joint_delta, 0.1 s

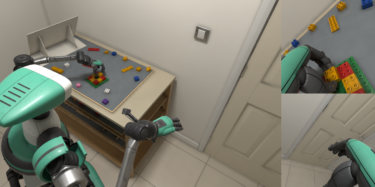R joints 135 92 -83 122 -96 79 -149, 469 -356 330, 27 0 -96, 96 1 27, 96, tips 15 -12 123, 21 106 124, 4 106 125, -13 107 122, -28 104 102. L joints 47 87 -39 109 64 -54 41, 536 422 52, 2 -4 -100, -98 -20 -1, 26, tips 15 -26 124, 23 -67 126, 6 -67 125, -10 -42 56, -22 -41 51. Torso joints 174. Base. Camera 100 -685 1071, 41 55 -73, 82 -57 2

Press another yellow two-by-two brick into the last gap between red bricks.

L500500500501497499501485t504474491i498515496m499513495r500499499l500500500 B500500500
